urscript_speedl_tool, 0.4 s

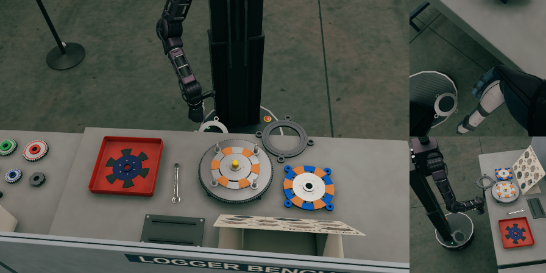R -107 1339 1070, 16 79 59, -13 61 -79, 46, tips 14 -20 99, 17 38 101, 4 39 99, -10 40 98, -18 32 46. Base. Camera 2170, -6 81 58, 100 7 0

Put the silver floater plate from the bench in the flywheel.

speedl(in_tool([-0.133, -0.200, 0.173, 0.79, 0.70, 0.68]), a=5)
rq_move(109)
set_thumb([0.000, 0.000, 0.000])
set_index([0.000, 0.000, 0.000])
set_middle([0.000, 0.000, 0.000])
set_ring([0.000, 0.000, 0.000])
set_little([0.000, 0.000, 0.000])
set_base([0.000, 0.000, 0.000])
